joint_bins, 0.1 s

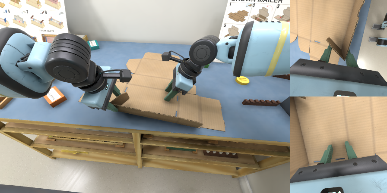R joints 137 26 -115 93 115 -53 -29, 549 -57 897, 4 36 -93, 100 -9 1, 39. L joints 118 45 -82 125 80 -82 -18, 461 126 935, 27 -20 -94, -95 13 -30, 42. Torso joints 368. Base. Camera 204 7 1267, 66 5 -75, 8 -100 0

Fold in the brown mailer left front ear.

128 128 128 128 128 128 128 92 130 124 126 128 127 129 133 62 128 128 128 128
